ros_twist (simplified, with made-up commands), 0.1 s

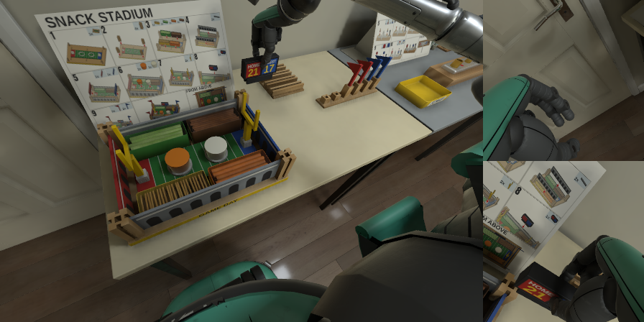R 550 -309 195, 0 0 -100, 100 -1 0, 6, tips 15 32 124, 16 62 125, 7 45 62, -10 43 56, -22 41 51. L 401 420 292, -2 -2 -100, -100 0 2, 22, tips 15 -28 124, 24 -65 126, 6 -65 126, -10 -40 66, -21 -39 59. Base. Head -26 48. Camera 133 -35 461, 48 -29 -82, -43 -90 7

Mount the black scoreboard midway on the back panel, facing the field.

right_twist: {linear: {x: 0.003, y: 0.235, z: -0.006}, angular: {x: 0.00, y: 0.00, z: 0.00}}
right_gripper: {position: 0.000}
right_thumb: {thumb_x: 0.000, thumb_y: 0.000, thumb_z: 0.000}
right_index: {index_x: 0.000, index_y: 0.000, index_z: 0.000}
right_middle: {middle_x: 0.000, middle_y: 0.000, middle_z: 0.000}
right_ring: {ring_x: 0.000, ring_y: 0.000, ring_z: 0.000}
right_little: {little_x: 0.000, little_y: 0.000, little_z: 0.000}
left_twist: {linear: {x: 0.000, y: 0.000, z: 0.000}, angular: {x: 0.00, y: 0.00, z: 0.00}}
left_gripper: {position: 0.022}
left_thumb: {thumb_x: 0.000, thumb_y: 0.000, thumb_z: 0.000}
left_index: {index_x: 0.000, index_y: 0.000, index_z: 0.000}
left_middle: {middle_x: 0.000, middle_y: 0.000, middle_z: 0.000}
left_ring: {ring_x: 0.000, ring_y: 0.000, ring_z: 0.000}
left_little: {little_x: 0.000, little_y: 0.000, little_z: 0.000}
cmd_vel: {linear: {x: 0.000, y: 0.000}, angular: {z: 0.00}}
head: {pan: 0.00, tilt: 0.00}
